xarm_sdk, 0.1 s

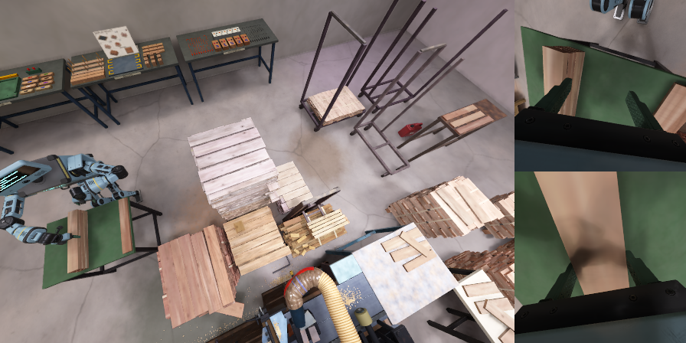R 614 -3 102, -1 0 -100, -2 100 0, 76. L 372 183 193, 0 -40 -91, 0 91 -40, 90. Base. Camera 1271 1393 1716, -36 18 -92, 39 92 2
right.set_servo_cartesian([614.3, -3.3, 101.9, -179.9, -0.3, -179.0])
right.set_gripper_position(585)
left.set_servo_cartesian([371.6, 182.7, 193.3, -156.2, 0.0, -179.9])
left.set_gripper_position(693)
base.move(0.0, 0.0, 0.0)

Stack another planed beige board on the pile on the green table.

right.set_servo_cartesian([613.4, -3.6, 99.0, -179.5, -0.4, -179.1])
right.set_gripper_position(678)
left.set_servo_cartesian([372.1, 183.1, 193.1, -156.2, 0.0, -179.9])
